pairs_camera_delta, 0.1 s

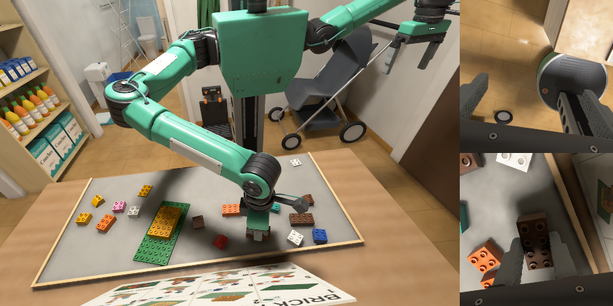R 76 204 559, 7 76 64, -17 64 -75, 30. L 531 -261 637, 6 76 65, -98 16 -9, 110. Base. Camera 567, -7 -76 -65

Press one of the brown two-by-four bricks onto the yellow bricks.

R: position x=-35 y=-20 z=-3 rotation rx=+0.1 ry=+0.0 rz=+0.0 grip=-12 | L: position x=+0 y=+0 z=+0 rotation rx=+0.0 ry=+0.1 rz=-0.1 | base forward=+0 left=+0 turn_left=+0.0
